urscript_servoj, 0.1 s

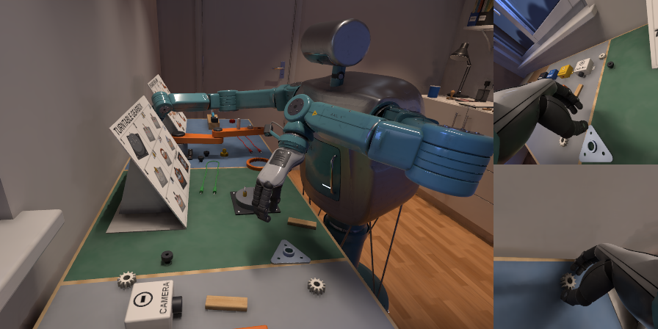R joints 93 48 -70 62 43 -79 71, 695 -497 24, 0 0 -100, 55 -84 0, 43, tips 15 18 124, 24 76 125, 6 76 125. L joints 119 57 -92 137 65 -106 111, 488 258 113, 0 0 -100, -80 -60 0, 24, tips 15 -27 124, 24 -66 125, 7 -67 125. Torso joints 130. Base. Camera 743 729 440, -36 -85 -38, -93 37 5
servoj([1.6154, 0.8384, -1.2251, 1.0744, 0.7424, -1.3791, 1.2388]) # right
rq_move(140) # right
set_thumb([0.015, 0.018, 0.124]) # right
set_index([0.024, 0.076, 0.125]) # right
set_middle([0.006, 0.076, 0.125]) # right
servoj([2.0774, 0.9874, -1.6062, 2.3830, 1.1352, -1.8505, 1.9441]) # left
rq_move(191) # left
set_thumb([0.015, -0.027, 0.124]) # left
set_index([0.024, -0.066, 0.125]) # left
set_middle([0.007, -0.067, 0.125]) # left
set_torso([0.130])
set_base([0.000, 0.000, 0.0000])

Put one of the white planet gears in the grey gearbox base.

servoj([1.6012, 0.8351, -1.2246, 1.0679, 0.7363, -1.3634, 1.2454]) # right
set_thumb([0.015, 0.017, 0.124]) # right
set_base([0.000, 0.000, -0.0001])
